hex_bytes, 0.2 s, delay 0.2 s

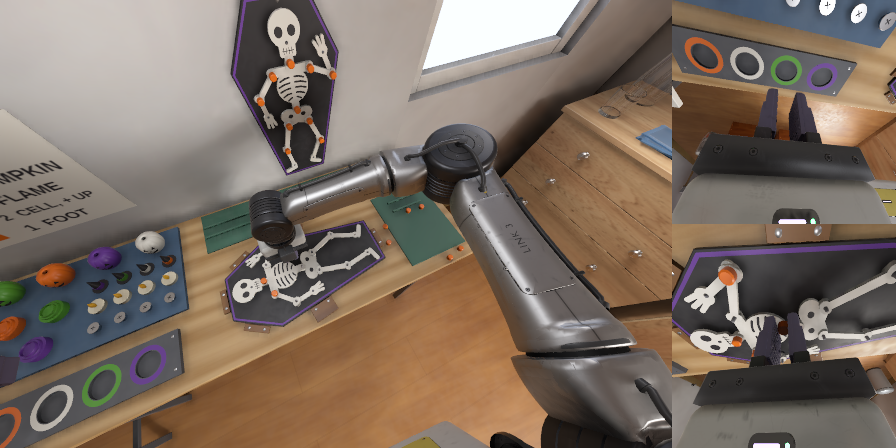R -118 524 212, 1 100 -1, 92 -1 40, 13. L -519 409 -34, 0 100 0, 91 0 41, 18. Camera 588, 0 87 49, 100 0 0

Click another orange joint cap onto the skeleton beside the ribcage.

81972A809800800800FF7800800800800800800CF8
